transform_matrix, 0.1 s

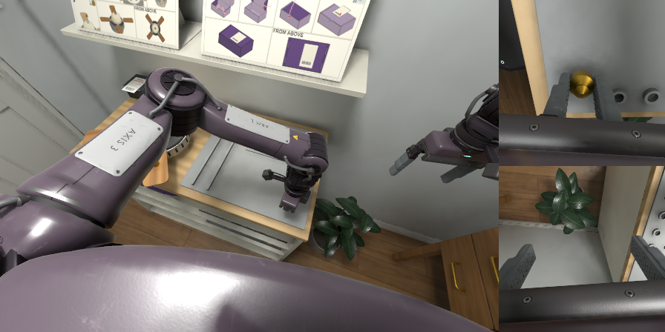R 434 -359 1091, 0 0 -100, 0 100 0, 110. L 391 -76 876, 0 0 -100, 96 -28 0, 26. Base. Head 10 57. Camera 125 9 1497, 53 10 -84, 18 -98 0
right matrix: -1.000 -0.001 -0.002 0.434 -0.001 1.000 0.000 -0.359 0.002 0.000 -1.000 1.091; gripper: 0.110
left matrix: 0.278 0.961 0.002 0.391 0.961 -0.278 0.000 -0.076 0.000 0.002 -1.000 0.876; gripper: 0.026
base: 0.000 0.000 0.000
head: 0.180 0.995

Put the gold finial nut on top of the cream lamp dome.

right matrix: -1.000 -0.001 -0.002 0.434 -0.001 1.000 -0.002 -0.359 0.002 -0.002 -1.000 1.092
left matrix: 0.043 0.999 -0.002 0.407 0.999 -0.043 0.011 -0.031 0.010 -0.002 -1.000 0.894; gripper: 0.000
